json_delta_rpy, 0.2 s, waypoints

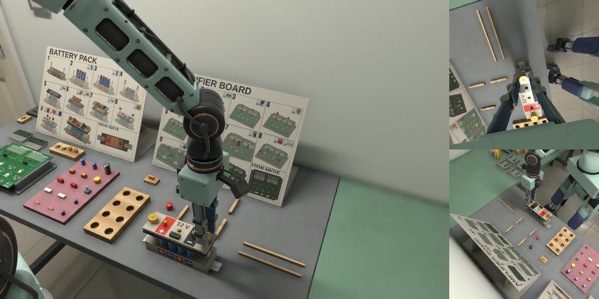R 398 -1 117, -1 0 -100, -94 -35 0, 26. Base. Camera 81 -350 675, 58 55 -59, 70 -72 2

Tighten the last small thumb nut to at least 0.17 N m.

{"arm": {"position": {"x": 0.0, "y": 0.6, "z": 0.2}, "rotation": {"roll": 0.0, "pitch": 0.0, "yaw": 28.3}}}
